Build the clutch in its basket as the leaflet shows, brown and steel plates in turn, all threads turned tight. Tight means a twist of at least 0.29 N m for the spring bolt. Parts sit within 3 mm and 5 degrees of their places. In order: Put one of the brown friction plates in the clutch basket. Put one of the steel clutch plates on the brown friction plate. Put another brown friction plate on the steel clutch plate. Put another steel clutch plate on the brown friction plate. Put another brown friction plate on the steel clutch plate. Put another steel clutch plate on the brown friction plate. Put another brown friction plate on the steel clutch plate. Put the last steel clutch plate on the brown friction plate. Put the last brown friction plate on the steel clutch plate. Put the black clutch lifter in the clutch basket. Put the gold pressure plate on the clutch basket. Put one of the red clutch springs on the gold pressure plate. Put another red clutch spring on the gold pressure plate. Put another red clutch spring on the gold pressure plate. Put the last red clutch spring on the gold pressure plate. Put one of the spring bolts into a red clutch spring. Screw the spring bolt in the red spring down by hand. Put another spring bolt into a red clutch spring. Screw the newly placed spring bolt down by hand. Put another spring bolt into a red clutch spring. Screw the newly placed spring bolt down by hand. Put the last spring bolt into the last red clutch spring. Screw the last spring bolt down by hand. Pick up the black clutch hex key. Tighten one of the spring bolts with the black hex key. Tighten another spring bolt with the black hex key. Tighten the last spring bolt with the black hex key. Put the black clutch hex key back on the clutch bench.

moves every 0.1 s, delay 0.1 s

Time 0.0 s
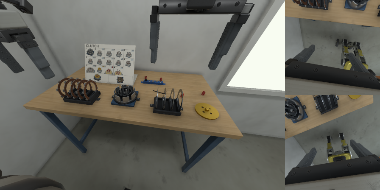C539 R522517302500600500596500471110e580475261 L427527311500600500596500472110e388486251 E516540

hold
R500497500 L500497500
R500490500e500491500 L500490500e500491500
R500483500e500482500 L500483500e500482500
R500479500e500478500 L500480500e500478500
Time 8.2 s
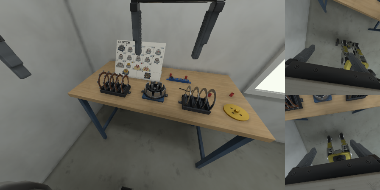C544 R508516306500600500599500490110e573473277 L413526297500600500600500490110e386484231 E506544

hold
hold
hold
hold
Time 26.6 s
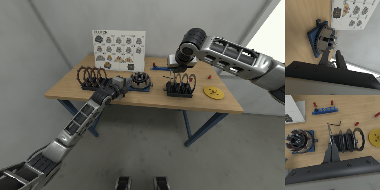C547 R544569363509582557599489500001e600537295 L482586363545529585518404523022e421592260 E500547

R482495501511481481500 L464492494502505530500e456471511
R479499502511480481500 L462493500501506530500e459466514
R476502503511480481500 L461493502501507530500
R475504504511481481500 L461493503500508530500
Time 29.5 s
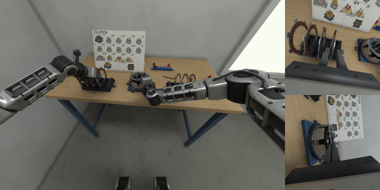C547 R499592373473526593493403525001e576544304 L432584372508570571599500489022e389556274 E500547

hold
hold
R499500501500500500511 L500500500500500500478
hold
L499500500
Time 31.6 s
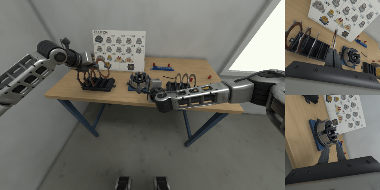C547 R511586357478539589520412543022e591541299 L441568373526564573591460503002e390556275 E500547

R529492498482516521500 L541503502500491473500
R530493498482517521500 L545503502500491473500
R530493499483518520500 L547505502499491473500
R530493499484519519500 L548505501499491472500
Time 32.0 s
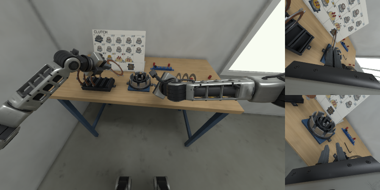C547 R524582356484556582556437554022e601538293 L459569374539551577567427514002e399567277 E500547

R529493498485520518500e515492489 L548505501500491472500
R530493498485521517500 L547507501500491473500
R530492498485522516500 L543513501500491473500
R531492498486524516500 L539521501500491474500
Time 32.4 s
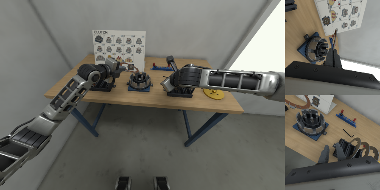C547 R535580356491568573581463545022e606536290 L477572374546536581535409521002e411578276 E500547

R530492498487525515500 L532522501500494482500
R530492498487525513500 L525519501500497492500
R530492499488526512500 L513511501
R529494500489526511500e505493496 L505504500
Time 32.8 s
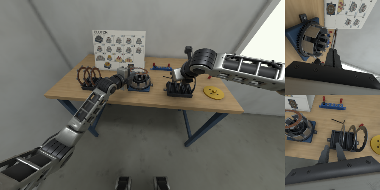C547 R548576355500580560598489516022e610534286 L490580375546526585513403523002e428590270 E500547

R521501508492520508500
R513507515495513504500
R505508511498507502500
R501503504
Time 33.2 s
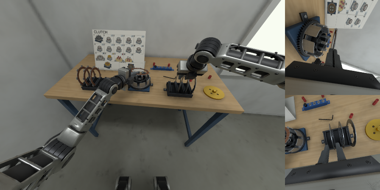C547 R556577358506586550599500490022e610533286 L490581375546526585513403523002e429590270 E500547

hold
hold
L500509500500500499500
R500501501 L500517500
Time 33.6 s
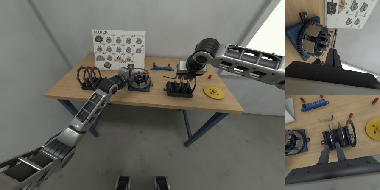C547 R556577359506586550599500489022e609533287 L490582375546526585513403523002e429590270 E500547

R500506504500499500500 L501519500e500502494
R501511507 L501515500e500501496
R501513508 L500514500e500502496
R501513506 L500514499e500502496
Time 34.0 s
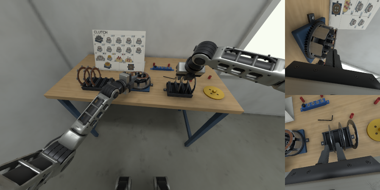C547 R556581361505586550599500489022e609535287 L490589375547526585512403522002e429591268 E500547

R500508504 L500510500e500501498
hold
L500499501500500500500
R501499500500500500478 L500499501500500500511
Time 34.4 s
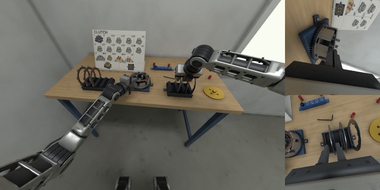C547 R556583362505586550599500490022e608535288 L490592375546526585512403523002e429592267 E500547

hold
R500500500
hold
hold
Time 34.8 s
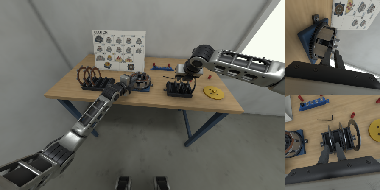C547 R556583362505586550599500489011e608535288 L490591375546526585512403523013e429592267 E500547

hold
R500498500 L500501500
R500488500 L497499495
R500477500 L495498490
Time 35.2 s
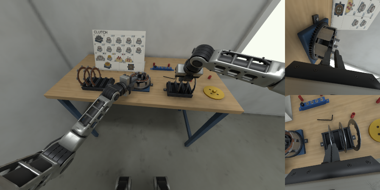C547 R556582362505586550599500490001e608535288 L490591375546526585512403523013e429592267 E500547

R500472500 L493497486
R500475500 L493497487
R500485500 L495498493
R500495500
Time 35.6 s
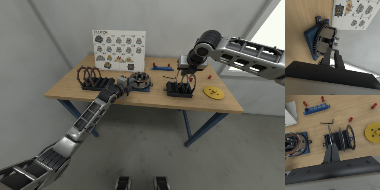C547 R556572362505586550599500490001e608531288 L487590369546526585512403523013e426593263 E500547

L500499500
hold
L501498501
L503494504
L505491508
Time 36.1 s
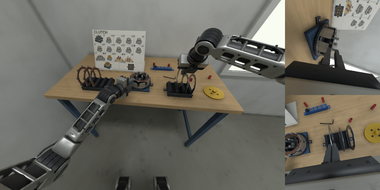C547 R556571362505586550599500490001e608531288 L487590369546526585512403523013e426593263 E500547

L507496512
L507503513
L505509509
L501512503
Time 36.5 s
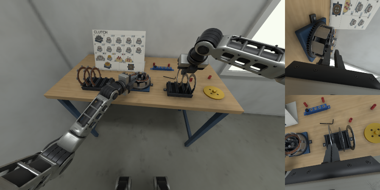C547 R556571362505586550599500490001e608531289 L490588374546525585512403522013e429592267 E500547

L499510499
L496503494
L494495490
L493493487e490501492
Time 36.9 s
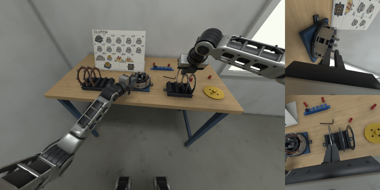C547 R556572362505586550599500490001e608531288 L489590372546526585512403523013e428592265 E500547

L495495492
hold
hold
hold
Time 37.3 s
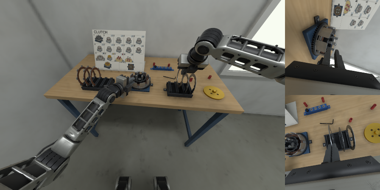C547 R556571362505586550599500490001e608531288 L487588369546526585512403523013e425593263 E500547

R496494499504494494500 L491496487500500501509
R492488499507488488500 L480492476500500504500
R486486498510483484500 L469490477501502514500
R483490499511481482500e495491505 L461491486502504525500
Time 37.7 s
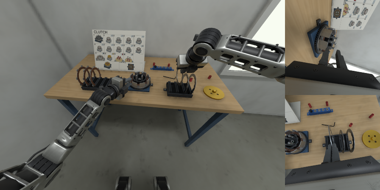C547 R554568362509582557599489501001e608530289 L482586363545528585517404523022e421593259 E500547

R478495502511481481500e490494509 L456492496502505531500
R474499503511481481500e489499510 L455493501502506531500
R471503503511481481500e485503512 L454493503501507530500
R469504504511481481500e483503513 L453493503500508530500
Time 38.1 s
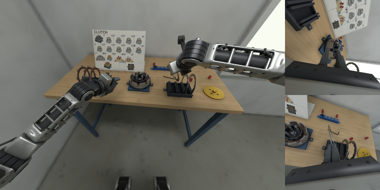C547 R543567363511566574586456526001e603529293 L460583361535545582562424516022e398577262 E500547

R466505506511480481500e480502514 L453493504499508530500
R465505507511480481500e479500514 L454493503498509530500
R465504508511481482500 L454492503498510530500
R465504507511481482500 L453492503497511529500
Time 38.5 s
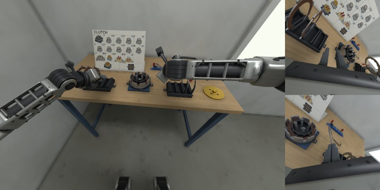C547 R530569365505552585564433538001e596529298 L443579362523558578588454508022e388564263 E500547

R466504508512481481500 L453492503496512529500
R467505508512481481500 L457494504496512527500
R468505508511481481500e483497508 L470501513497509520500
R470506509511481481500e484495507 L485506520498506512500
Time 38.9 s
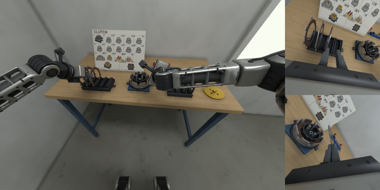C547 R515571369493537592531413538001e588530302 L424576364510569572599492493022e382552264 E500547

R474511509511481481500 L496506515498503506500
R477517508510482483500
R479519507507487488500 L500500500
R480518506504493493500 L500500500501500500500
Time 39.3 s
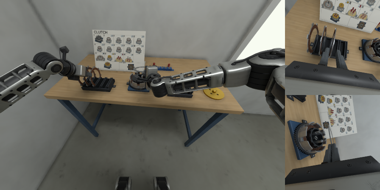C547 R504577373476527593497404527001e581530305 L422579369508571570599500489022e384552268 E500547

R487511503502497497500
R495504501
hold
hold
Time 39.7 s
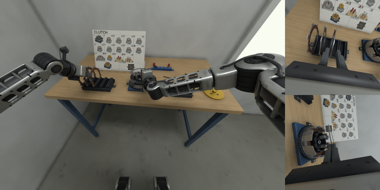C547 R499581374473526593492403525001e576534306 L422579369508570571599500489022e384552268 E500547

R500508500
R500517499500501501500
R500520499e495511500 L500505504
R499517500 L500509508
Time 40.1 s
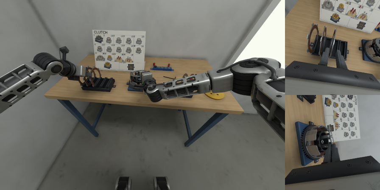C547 R500586374473526593493403525001e575537306 L422580370508570571599500489022e384553268 E500547

R499515500 L500511510
R500514500 L501509509
R500510501 L501506506
hold
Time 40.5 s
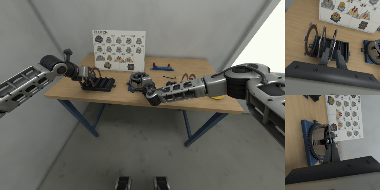C547 R499591374473525593493403524001e574541306 L422583373508570571599500489022e386555270 E500547

hold
hold
R500502501499500499511 L500501500500501500478
hold
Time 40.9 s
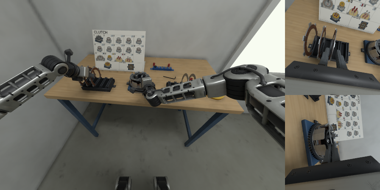C547 R499592374473525593493403524012e574541306 L422583373508570571599500489013e386555270 E500547

hold
hold
R500500497 L500494501
R502498492 L500482501
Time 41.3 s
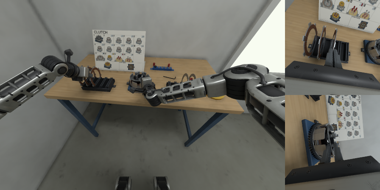C547 R500592373474526593493403525012e574541306 L422583373508571570599500489002e386554270 E500547

R504496486 L500473500
R505495482 L500471499
R504497486 L500479500
L500491501
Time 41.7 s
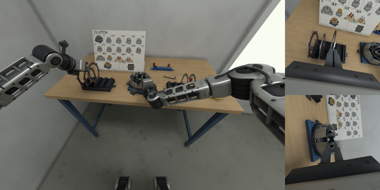C547 R501590368473526593493403525012e576540305 L422573373508570571599500489002e386552272 E500547

R500500499
hold
hold
R506495486499501501510e507494499 L503494500500497491500
R514491473497502504500e517491496 L508489500499493481500
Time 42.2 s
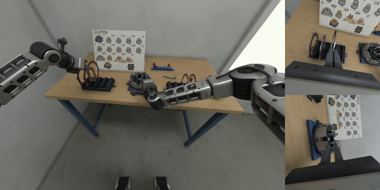C547 R501590367474526593493403525012e577540305 L422572373509570570599499489002e386551272 E500547

R522490474491505511500 L517489500499491475500
R528491482485509518500 L527493501500491473500
R532492490481513522500 L537498501500491472500
R534493495481514522500 L545501501500491472500e511517503
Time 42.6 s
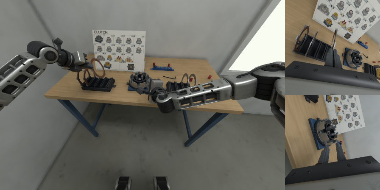C547 R511586357477536590514409540022e588537301 L431568374525565572593462502002e387554272 E500547

R535493498482515522500 L550504501500491472500
R535493499483517521500 L553505501499491473500
R535493498483518520500e524489483 L554505501499491474500
R535493498483519519500 L553504501500491474500
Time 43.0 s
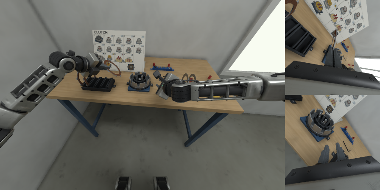C547 R528583356484555582556436554022e604533292 L455570374540550576565426515002e397566275 E500547

R535492498484521519500 L553505500500491474500
R535493498485522518500 L552506500500491474500
R536493497485523517500 L549513500500491473500
R536493497486524516500 L544520500500492474500
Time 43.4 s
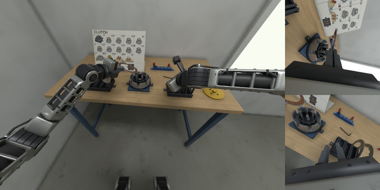C547 R541580355491568573582464544022e610531286 L475572374546536581535409521002e409578275 E500547

R535492497486525514500 L537522500500494483500
R535492497487526513500e509490490 L528519501500497492500
R535492498488527513500 L516511501
R534494499489526511500
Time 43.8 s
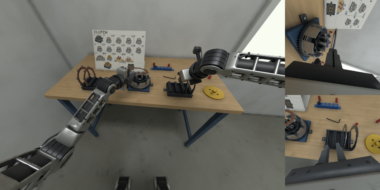C547 R558576354501582558599492509022e616527279 L490581375547526585512403522002e429590270 E500547

R526501507492520508500 L500501499
R516508514496512504500
R507508512498505502500
hold
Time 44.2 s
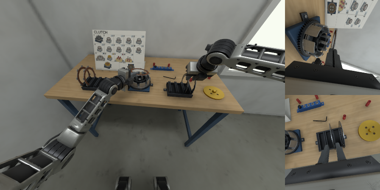C547 R566578357505586550599500489022e616527280 L490581374547526585513403523002e429590270 E500547

L500499500
hold
R500500500 L500501500
L501508500
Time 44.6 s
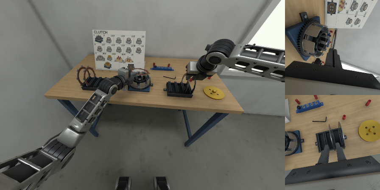C547 R566577358505586550599500489022e616527280 L490581375547526585513403522002e429590270 E500547

R500501501 L501516501500499499500
R500505504 L501518501
R500511507 L500515500
R501513508500500499500 L500514500e497501498
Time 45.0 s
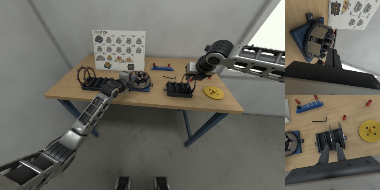C547 R566579359505586550599500489022e615528280 L490587375546525585512403523002e430592268 E500547

R501512507 L500514500
R501508505 L500512501
hold
L501504502498500501500
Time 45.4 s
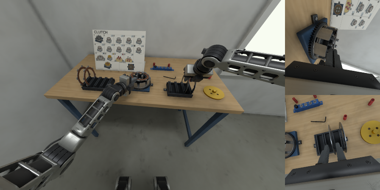C547 R567583361506586550599500489022e614530282 L490590375546524585511403521002e429592267 E500547

R500500500500500500478 L501503502498500501511
hold
R500500501
hold
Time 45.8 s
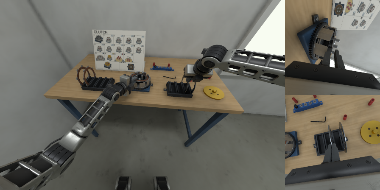C547 R567583361506586550599500489001e614530282 L490591375546525585512403522013e429592267 E500547

R500498500 L500500499
R500488500 L497499495
R500477500 L494497489
R500472500e501488500 L492496486
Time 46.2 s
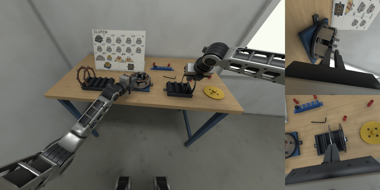C547 R567580361506586550599500489001e614529282 L489591373546526585512403523013e429592266 E500547

R500475500e500488499 L493497487
R500485500 L496498493
hold
R500499500
